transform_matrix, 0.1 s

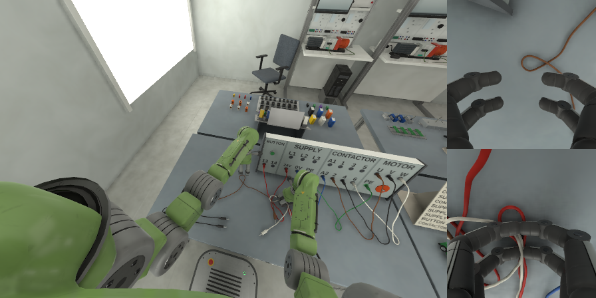R 478 -234 850, 2 1 -100, 31 -95 0, 0, tips 18 -7 129, 18 4 129, -18 8 131, -18 -8 131. L 579 31 937, 0 0 -100, -96 -27 0, 46, tips 19 31 131, 18 -31 131, -18 -31 131, -18 31 131. Base. Head 14 50. Camera 108 19 1654, 62 16 -77, 25 -97 0
right matrix: 0.950 0.312 0.025 0.478 0.312 -0.950 0.012 -0.234 0.027 -0.003 -1.000 0.850; gripper: 0.000; thumb: 0.018 -0.007 0.129; index: 0.018 0.004 0.129; middle: -0.018 0.008 0.131; ring: -0.018 -0.008 0.131
left matrix: 0.273 -0.962 0.002 0.579 -0.962 -0.273 0.001 0.031 -0.001 -0.002 -1.000 0.937; gripper: 0.046; thumb: 0.019 0.031 0.131; index: 0.018 -0.031 0.131; middle: -0.018 -0.031 0.131; ring: -0.018 0.031 0.131
base: 0.000 0.000 0.000
head: 0.252 0.875

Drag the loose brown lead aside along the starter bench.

right matrix: 0.950 0.311 0.024 0.478 0.311 -0.950 0.011 -0.235 0.026 -0.003 -1.000 0.848; thumb: 0.018 0.001 0.125; index: 0.018 -0.008 0.121; middle: -0.018 -0.008 0.121; ring: -0.018 0.007 0.121
left matrix: 0.271 -0.962 0.035 0.584 -0.953 -0.273 -0.133 0.016 0.137 0.002 -0.991 0.905; gripper: 0.031; thumb: 0.019 0.024 0.131; index: 0.018 -0.021 0.131; middle: -0.018 -0.021 0.131; ring: -0.018 0.020 0.131
